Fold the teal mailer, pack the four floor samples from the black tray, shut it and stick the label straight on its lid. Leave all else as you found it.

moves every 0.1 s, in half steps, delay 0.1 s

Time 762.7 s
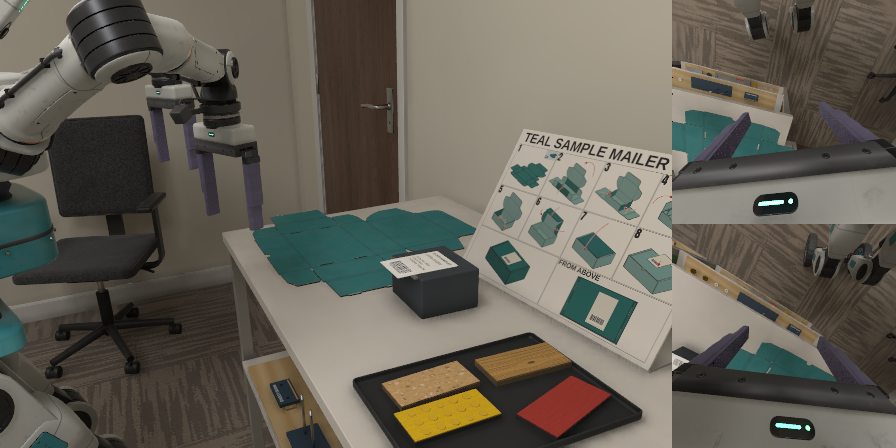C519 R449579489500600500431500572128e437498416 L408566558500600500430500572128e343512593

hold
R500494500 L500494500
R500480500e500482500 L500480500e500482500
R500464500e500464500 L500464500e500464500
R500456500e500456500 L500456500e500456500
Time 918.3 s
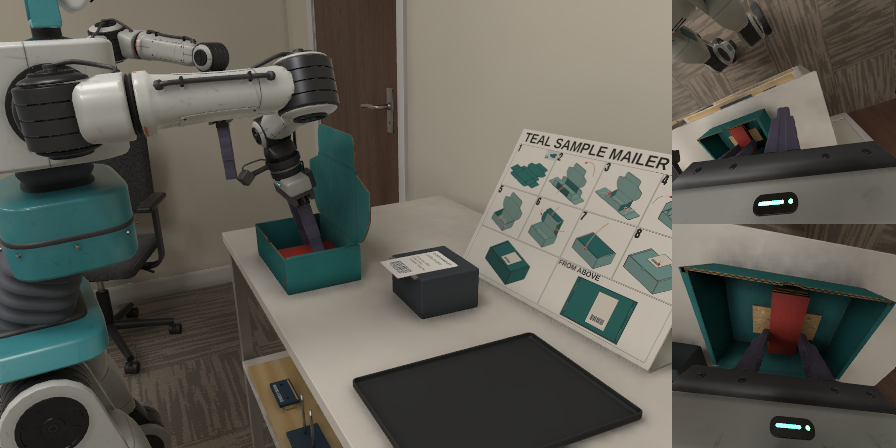C519 R484607520524597509464500593054e488517446 L438575558508599491491510599000e366498597

R492424493500496500500 L543462486493532484500
R494414487500490500480 L543462486494532483500
R500426477500480500500e507452456 L543462486494532483500
R508448467500468500500 L543462486493530484500
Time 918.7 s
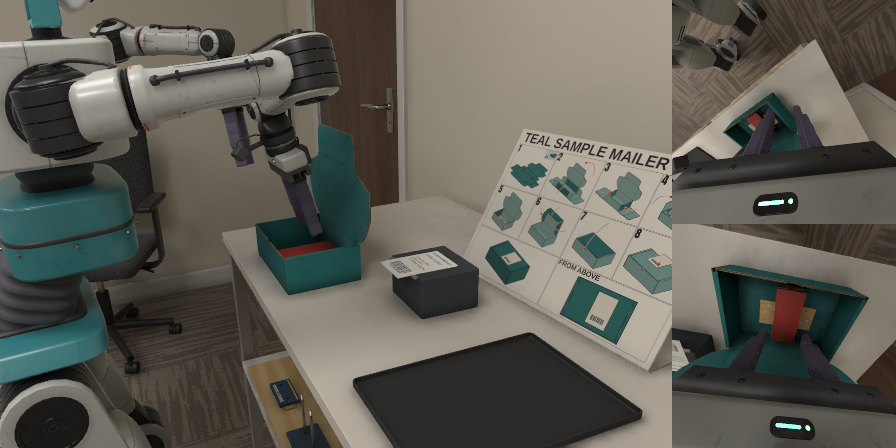C519 R482593518524596511461500592064e489510442 L447567555517597483517514598036e367498597

R511466465500464500500 L543462486493530484500
R514474464502464501500 L545462487493532484500e516496496
R514476464502462501500 L544462489494532483500
R513478466500462500500 L542462488494530483500
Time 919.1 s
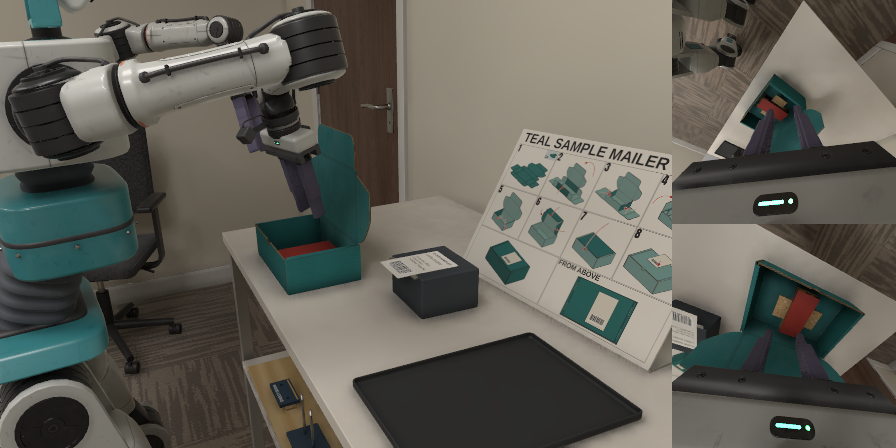C519 R485583510520596519436498577044e492505424 L458558552523593472544515588036e372498596

R513478466500464500500 L542464488491530483500
R513478466500464500500 L544464489491532483500
R514478464500462500500 L546464490493532484500
R514476464502462501500 L543466493494532483500
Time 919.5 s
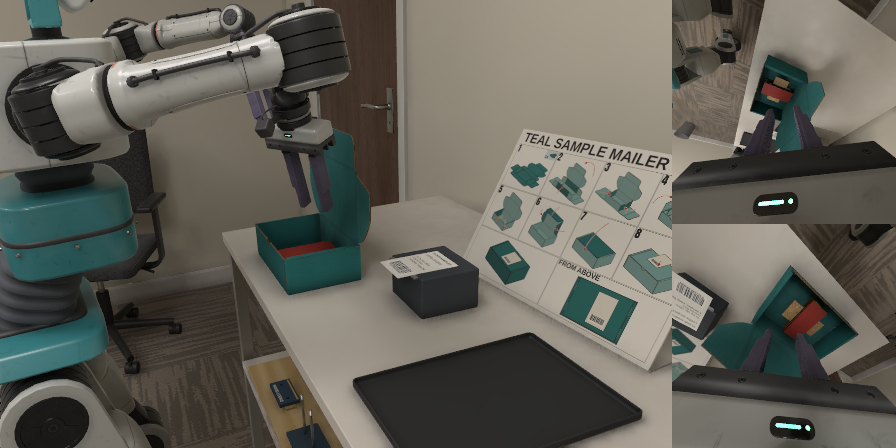C519 R487578503515596523419498558044e492505414 L466550549527589462563514576036e376500595

R514476464502464501500 L545470498494530483500
R511478465501464498500 L546472504493530484500
R512478463501462498500e489498456 L545474510493532484500
R514476464500462500500 L547480514494532483500
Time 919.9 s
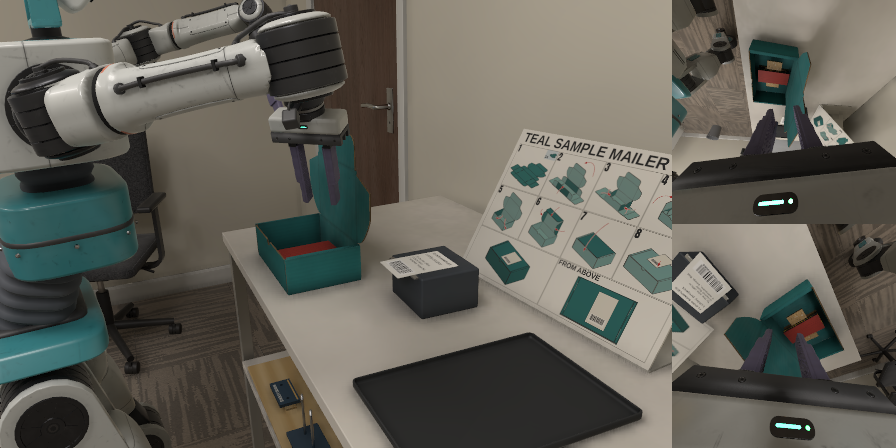C519 R490573494507596528405498530044e490506399 L477543549526582449583508555036e388503591

R514476464500462500500 L549492508494530483500
R513478466500462500500 L548504498495526485500e549510471
R514478464502464501500 L533516487496514491500
R513478466502464501500 L517524482499504497500
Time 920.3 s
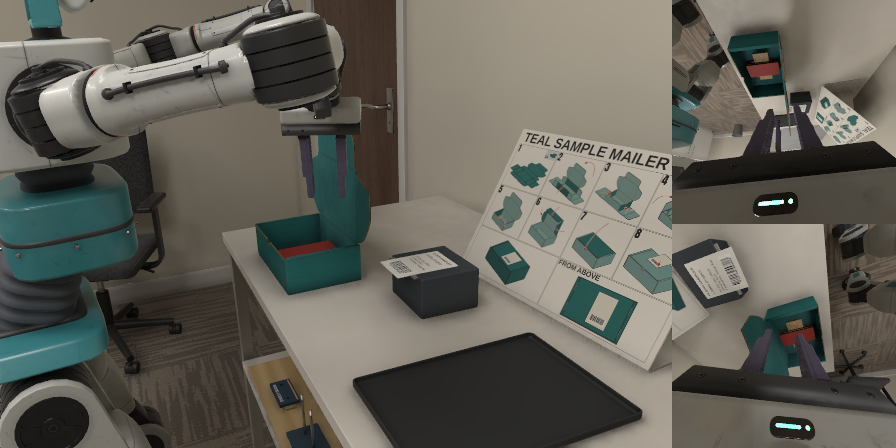C519 R494567487498595530400498501044e487507391 L487541550523577440593500537036e398505586

R513478466500462500500 L507518488501500498500
R520476470500462500500
R540474487500466500500
R558476504501472498500
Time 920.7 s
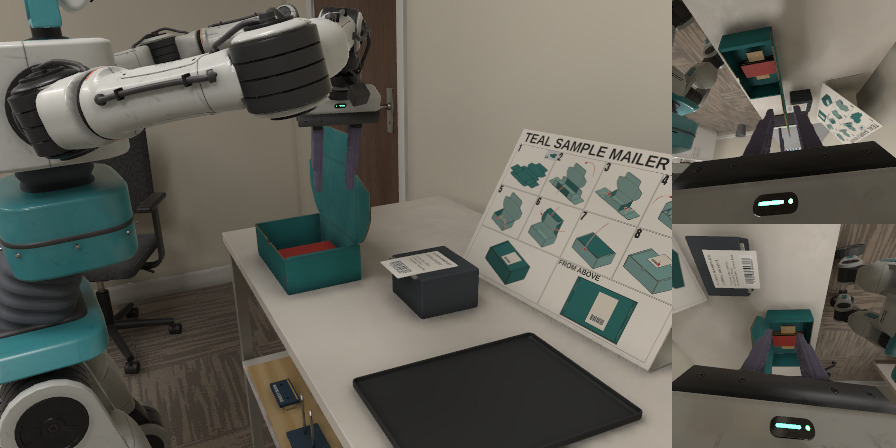C519 R498562480489595529404497474044e487507389 L489545547524577440593499536036e399507586

R566484522500484500500e515488546
R561494534
R540510530
R517524519
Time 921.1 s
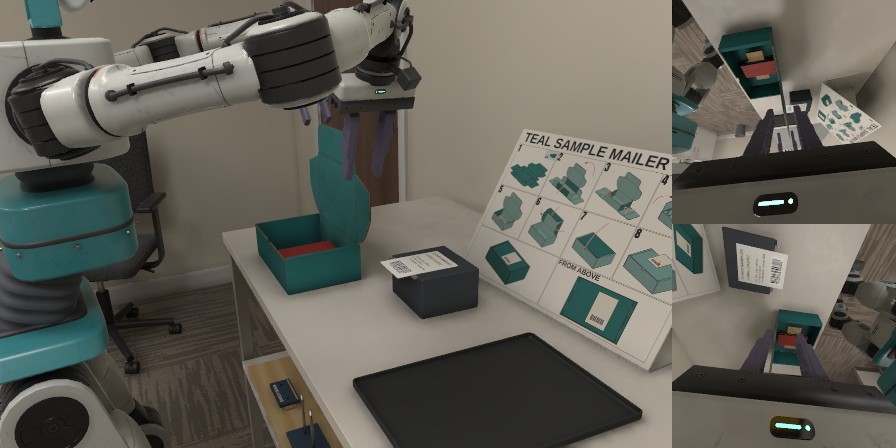C519 R510559484486595528407497464044e489506397 L489544548524577440593499536036e399507586

R504518509
hold
hold
hold
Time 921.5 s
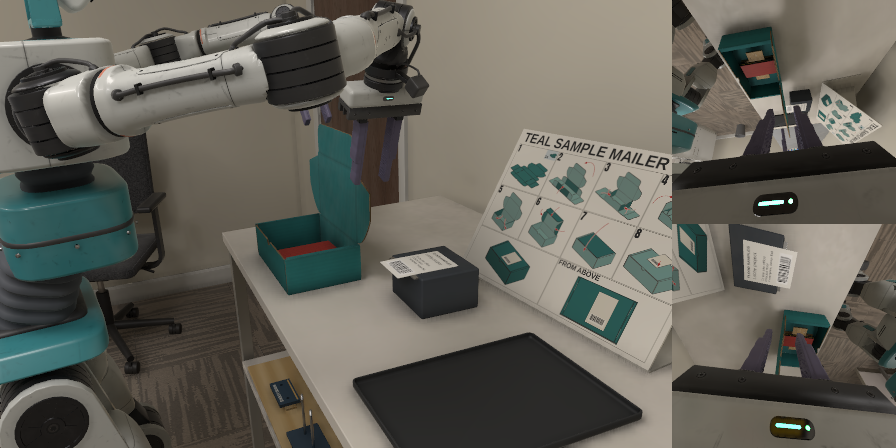C519 R512562487486595528407497464044e490507400 L489544548524577440593499536036e399507586

L503512490500500500494
L507524481
L509528477
L510528478
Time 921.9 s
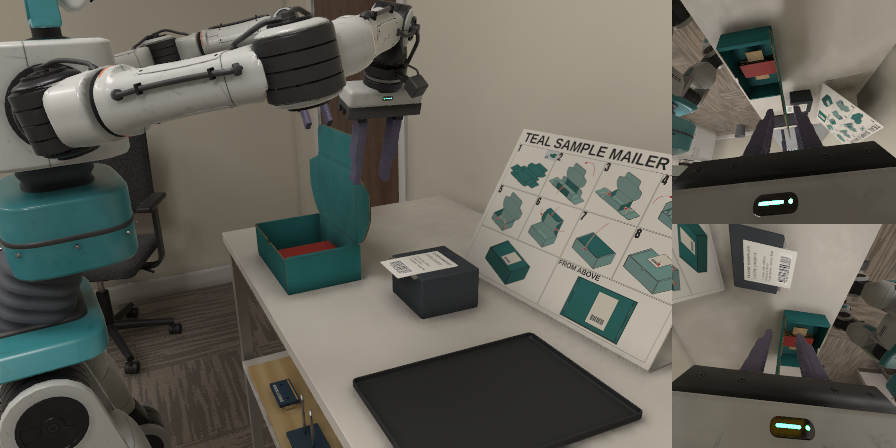C519 R512562487487595528407497464044e490507400 L489547545524577440593499536035e399508586

L509526480
L507524481
L504514489
hold
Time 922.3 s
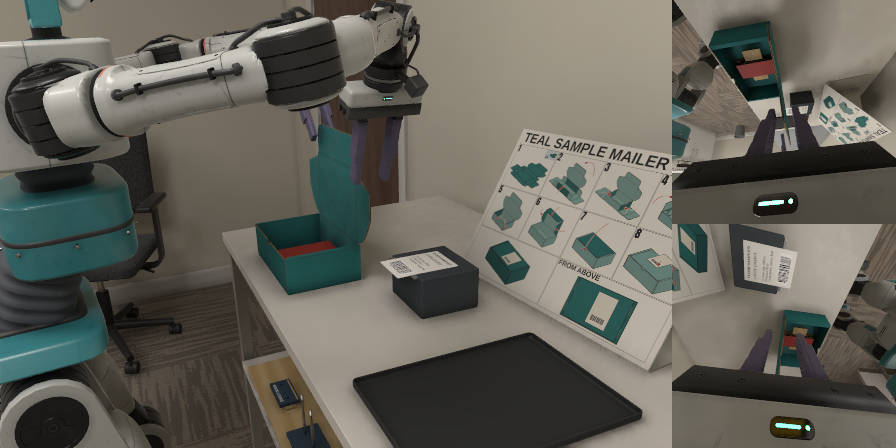C519 R512562487487595528407497464044e490507400 L491553541524577440593499536030e401511585

hold
L500500500500500500470
hold
hold
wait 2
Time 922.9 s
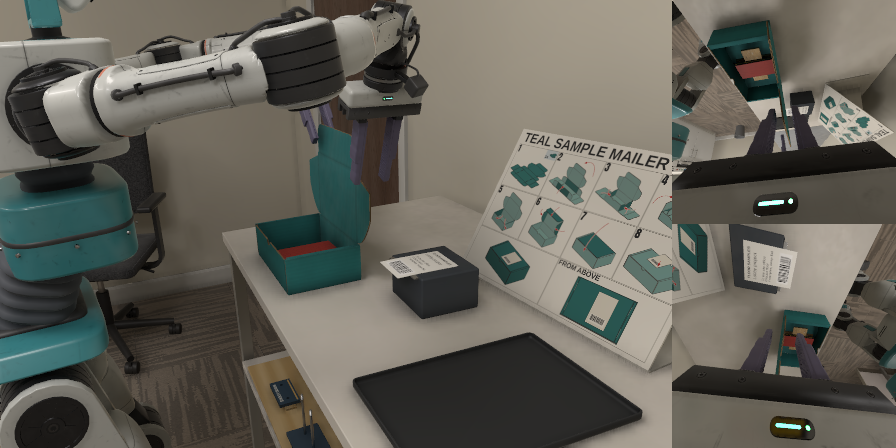C519 R512562487487595528407497464044e490507400 L491553541524577440593499536018e401511585

hold
hold
hold
L498500499502500492500
L494502499509500477500
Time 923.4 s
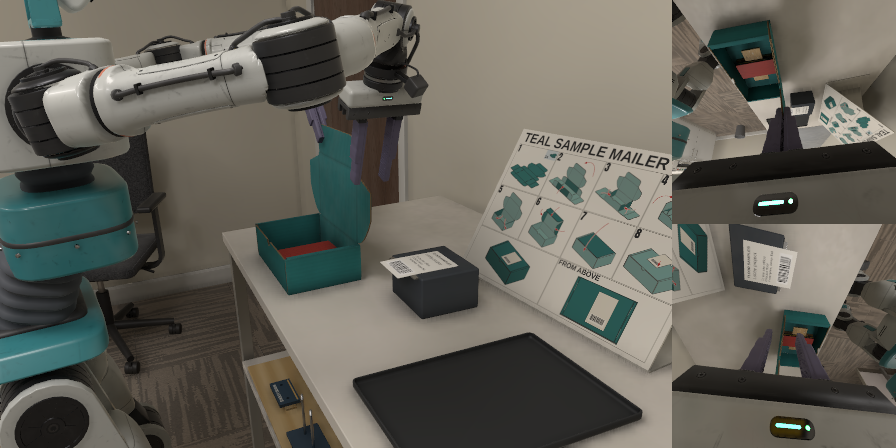C519 R512562487487595528407497464044e490507400 L491553540524577440593499536002e400511586

R500500500 L489504498512500468500e437502540
L489506498514500464500e434504538
L492508498514500464500e438504531
L492508498514500464500
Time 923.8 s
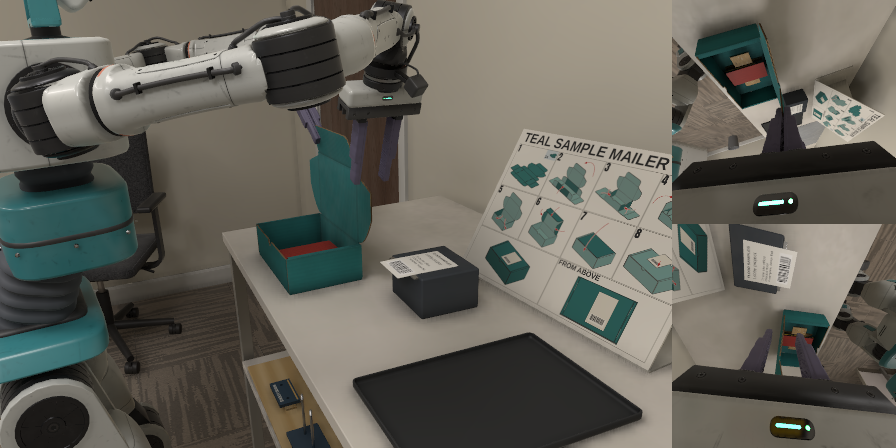C519 R512562487487595528407497464044e490507400 L489553540539575446591477535002e390511592

L490510497514502464500
L492510498514500464500
L492512498514500464500
L492512498514500464500
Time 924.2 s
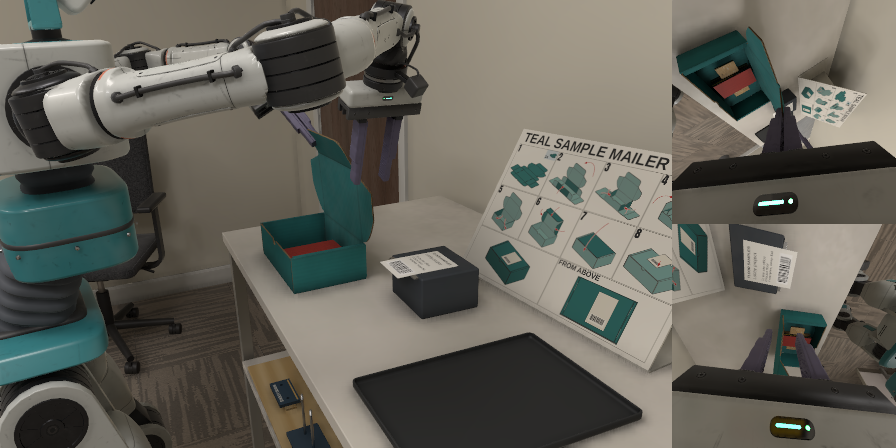C519 R512562487487595528407497464044e490508400 L487554539559567454581450531002e378513597

L492514498514500464500
L494514499514502464500
L494514499513502466500
L495514497513502466500
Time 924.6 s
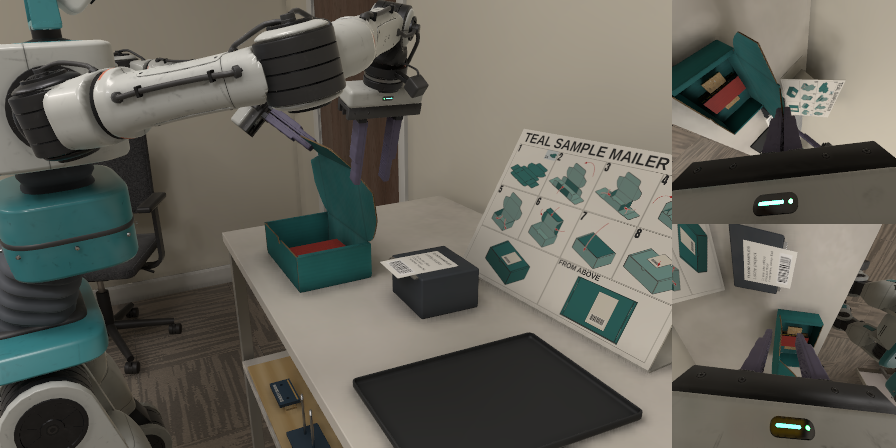C519 R512562487487595528407497464044e490508400 L485556538576552461563427525002e368517599

L495514497513502466500
L496514495513502466500
L498514496511500465500
L497514498511500465500
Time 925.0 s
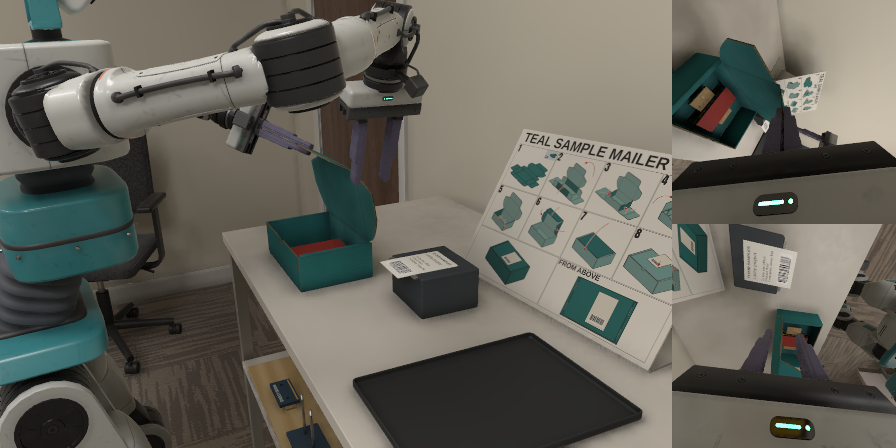C519 R512562487487595528407497464044e490508400 L484559538588532465539409515002e359534599

L498512499512500463500
L500512500512500463500
L501512503512500463500
L501512503514500464500
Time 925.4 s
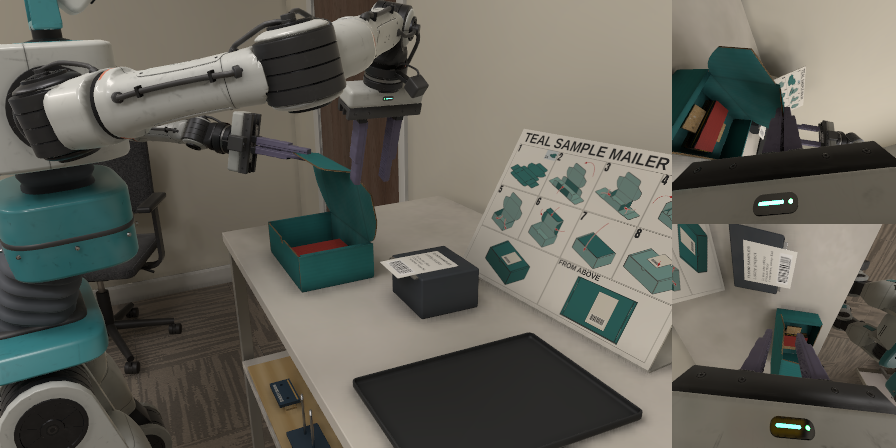C519 R512562487487595528407497464044e490508400 L483561537593514467517402506002e354549595

L501512503512498463500
L501512503512498463500
L501510503512498463500
L503512502512498463500
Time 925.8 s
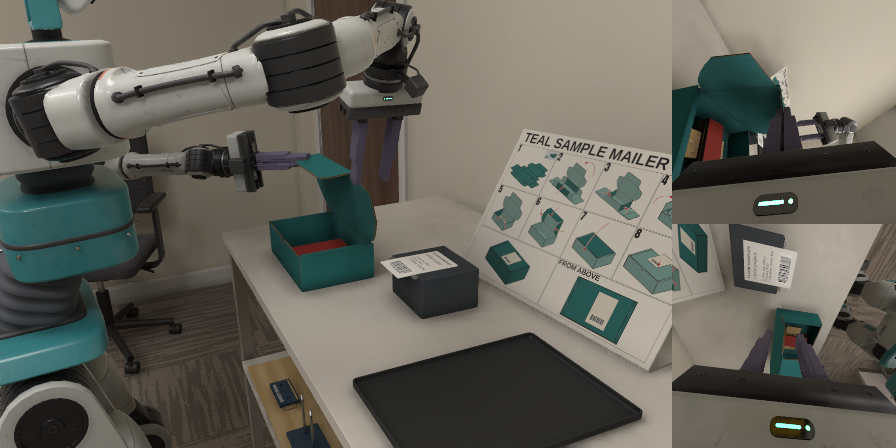C519 R512562487487595528407497464044e490508400 L483563537594492466490401496002e348571581

L503512502512498463500
L503510502512498463500
L502508501509498473500
hold
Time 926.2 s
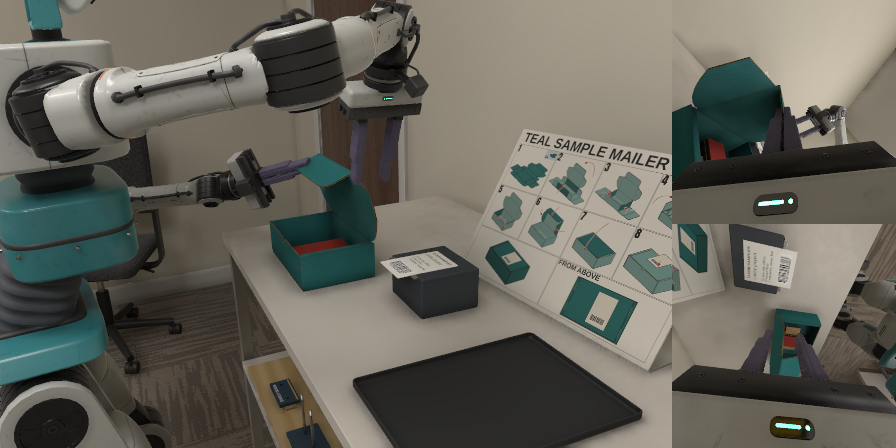C519 R512562487487595528407497464044e490508400 L483566538588468464461409485002e350588559

hold
L501500498500500500500
hold
hold
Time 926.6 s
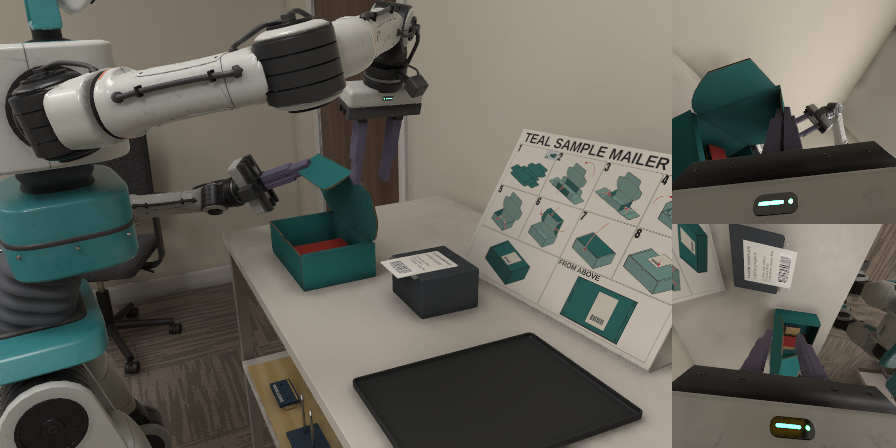C519 R512562487487595528407497464044e490508400 L483566538587466464459410484002e350588558

hold
L500494500495500513540
L496490500490500524540
L476496505492500518540
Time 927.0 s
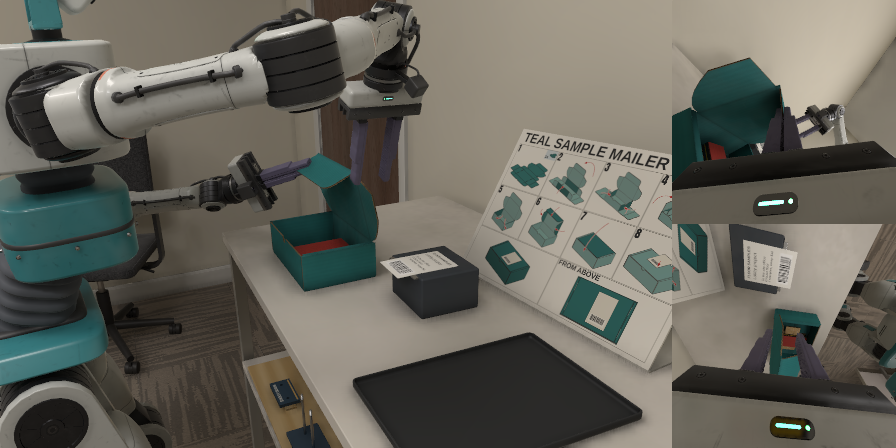C519 R512562487487595528407497464044e490508400 L483565538590473466468406488017e347585564

L460508513498500508528
L451512520
L453510521499500502500
L464500523496498511500
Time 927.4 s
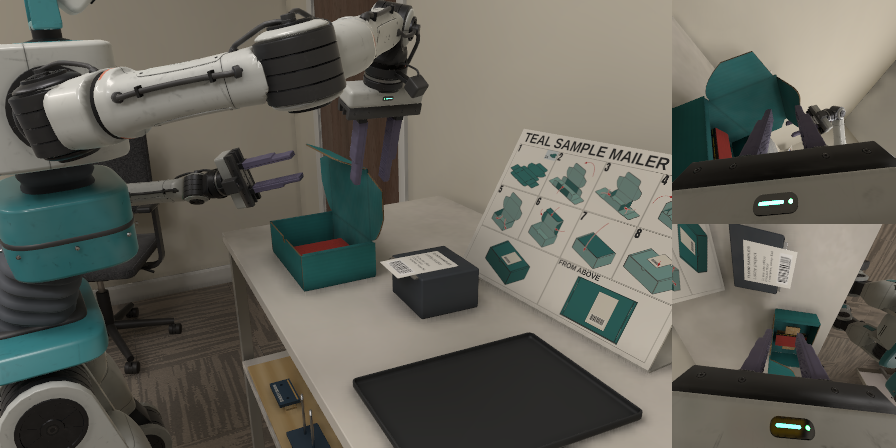C519 R512562487487595528407497464044e490508400 L475567541591477466472405489044e340583566

L475492527495496525500
L489486526492494533500
L500484523491494534500
L503484523491494534500
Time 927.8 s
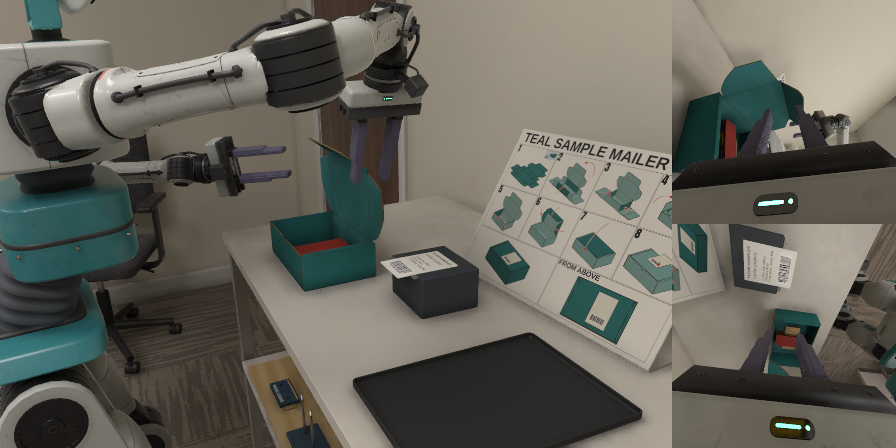C519 R512562487487595528407497464044e490508400 L471564547596496471494400494045e333565582

L501484522493494535500
L501486522492494533500e521388559
L501488522495494529500e517408538
L502490520495494529500e519424527
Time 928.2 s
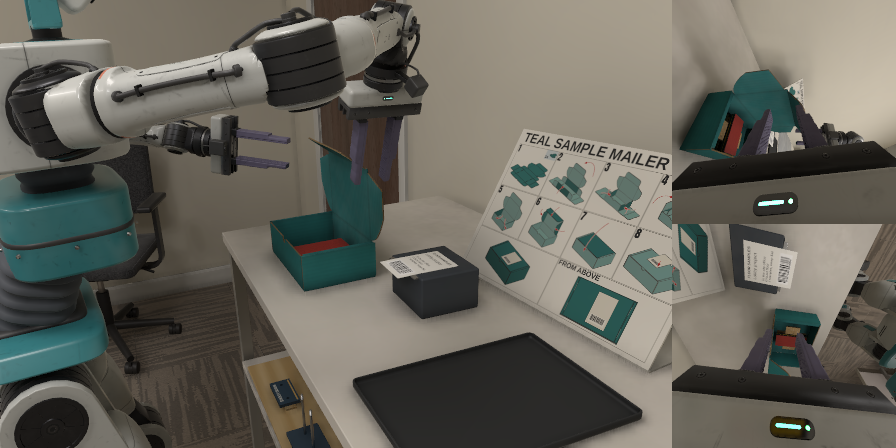C519 R512562487487595528407497464044e490507400 L471561551595518475519402499045e337542595

L503488523493494531500e520432521
L504488521491494534500e525442517
L505488519492494537500
L507490516492494537500
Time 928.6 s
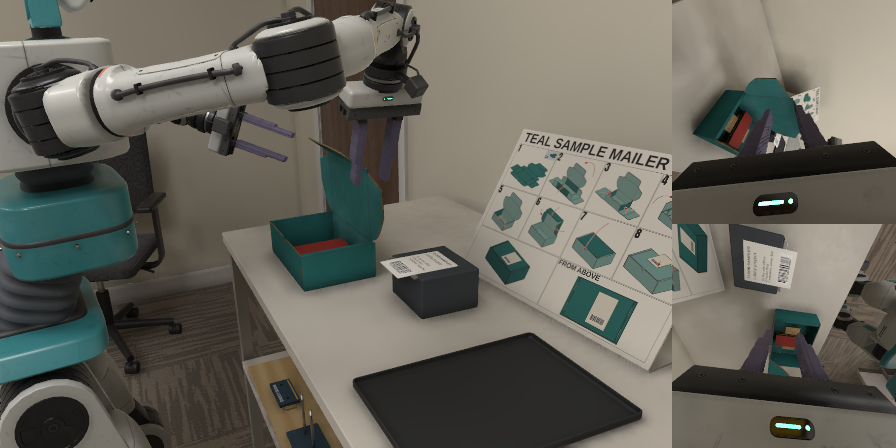C519 R512563487487595528407497464044e490507400 L472559556589541479543410506045e342529599

L508490514490494536500
L508492514490492536500
L508492514492492537500
L509494512492492537500
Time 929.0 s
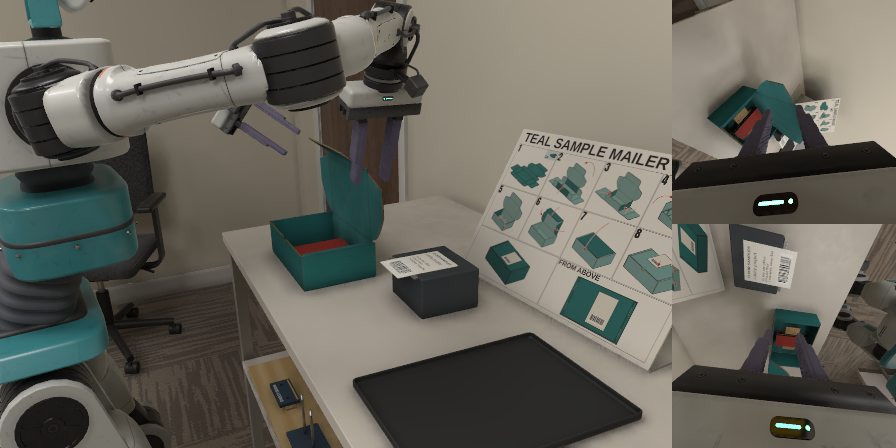C519 R512562487487595528407497464044e490507400 L473557559578560480563423513045e350525600

L512498512490494536500
L512500512490494536500
L513500510492492537500
L514500508492492537500
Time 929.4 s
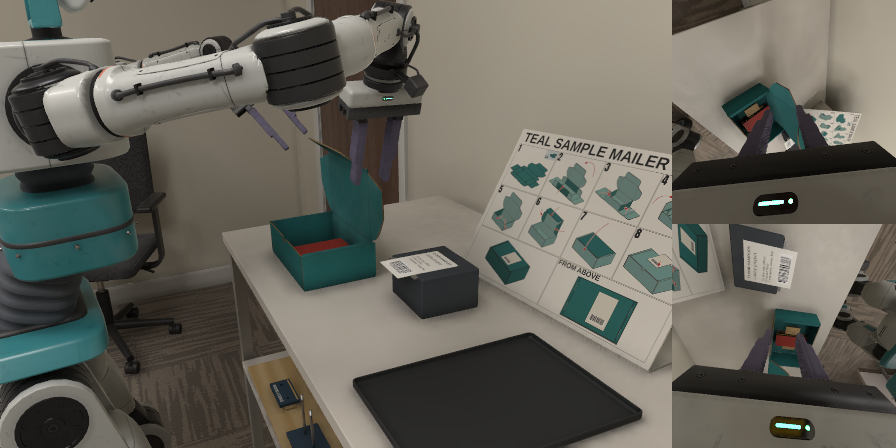C519 R512562487487595528407497464044e490507400 L476557562557579478582448523045e368520599

L516504509492492537500
L516504509493492535500
L515504506493492535500
L515506506492492537500
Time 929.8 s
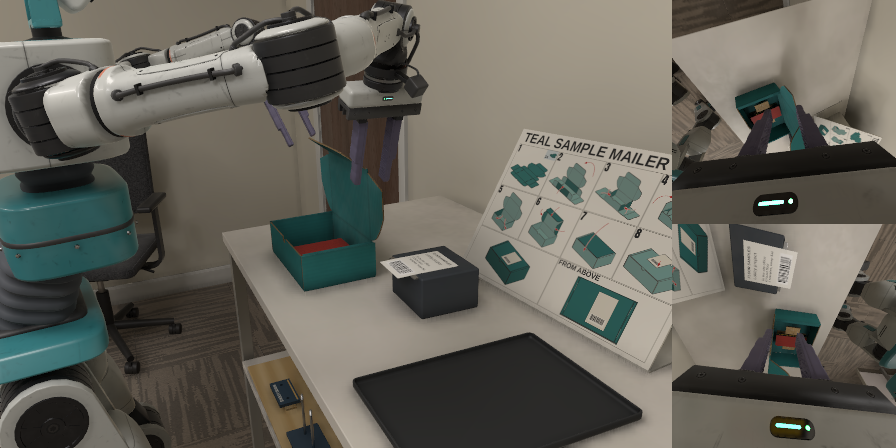C519 R512562487487595528407497464044e490507400 L479558564534591475592474530045e385516594

L515510506492492537500
L514514504494494534500e573476455
L512522500497494526500e557480462
L509524496497496517500
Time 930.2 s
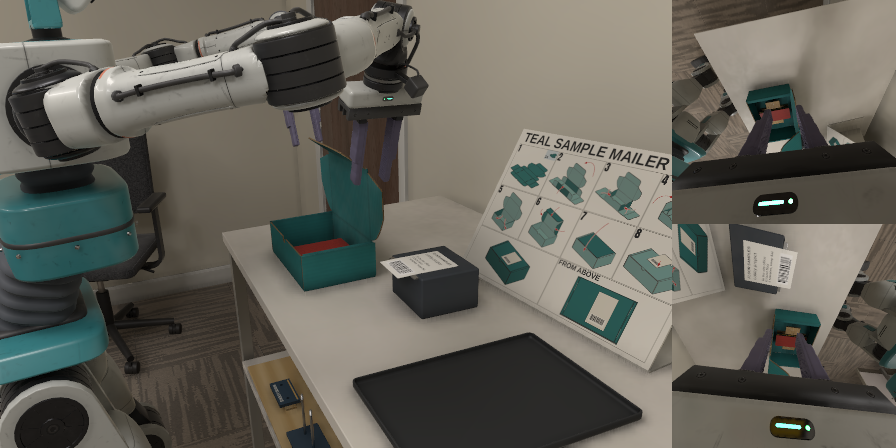C519 R512562487487595528407497464044e490507400 L482561564512595471594499535045e401511585

L504518498
L502506501502498501500
hold
hold
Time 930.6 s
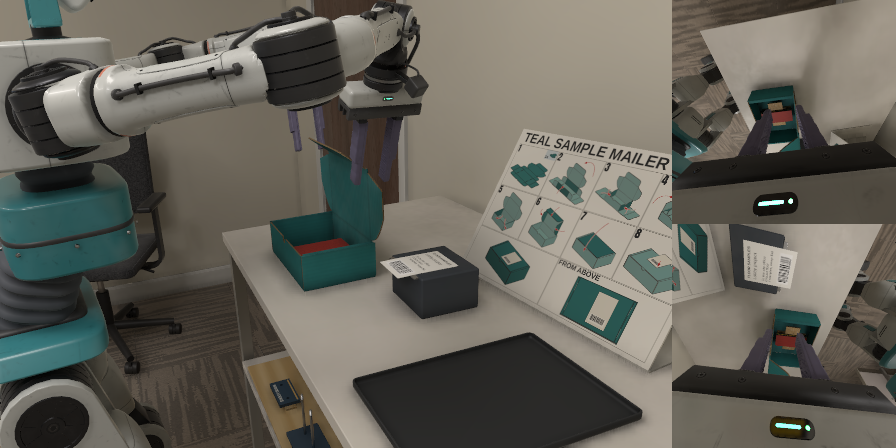C519 R512563487487595528407497464044e490507400 L482563564509595470593503536045e403512584

hold
hold
L502500501
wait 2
R502502501501500498500 L502500501
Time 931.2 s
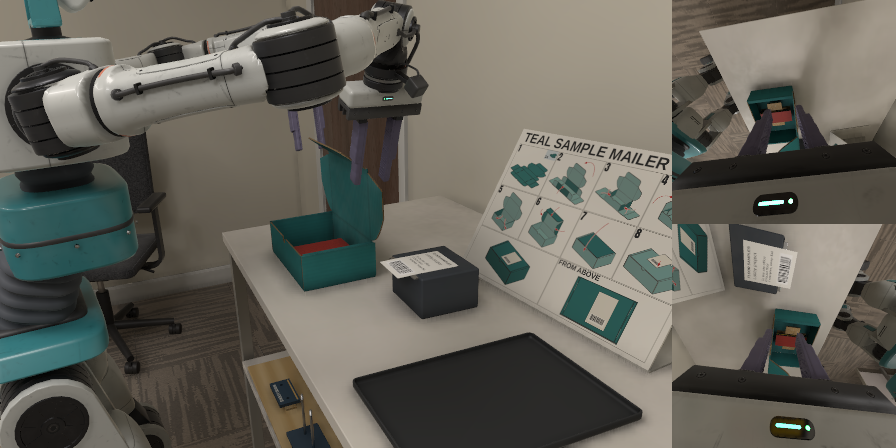C519 R512562487487595528407497464044e490507400 L483563564509595471593502536045e403512584

R510506506502500497500 L511506504499502497500
R521512512501500494492 L522512506501504494492
R523518516502500492500 L527518504502504492500
R517522515504500493500 L526520503504502493500
